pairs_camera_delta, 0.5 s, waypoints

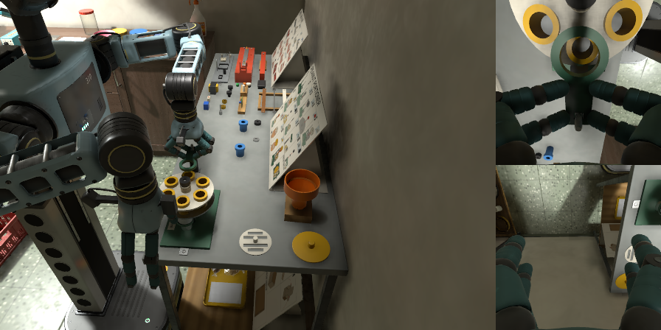R -164 142 585, 0 77 64, 6 -64 77, 112, tips 19 -66 131, 19 66 131, -19 66 131, -19 -66 131. L -161 -22 959, 0 77 64, -100 -4 5, 17, tips 19 17 107, 19 -16 107, -19 -16 107, -19 17 107. Base. Camera 1631, 0 -77 -64

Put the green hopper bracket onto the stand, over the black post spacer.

R: position x=+0 y=+0 z=+0 thumb thumb_x=+0 thumb_y=+0 thumb_z=+0 index index_x=+0 index_y=+0 index_z=+0 middle middle_x=+0 middle_y=+0 middle_z=+0 ring ring_x=+0 ring_y=+0 ring_z=+0 | L: position x=+0 y=+0 z=+0 grip=+17 thumb thumb_x=+0 thumb_y=+7 thumb_z=+2 index index_x=+0 index_y=-9 index_z=+2 middle middle_x=+0 middle_y=-8 middle_z=+3 ring ring_x=+0 ring_y=+9 ring_z=+3 | base forward=+0 left=+0 turn_left=+0.0
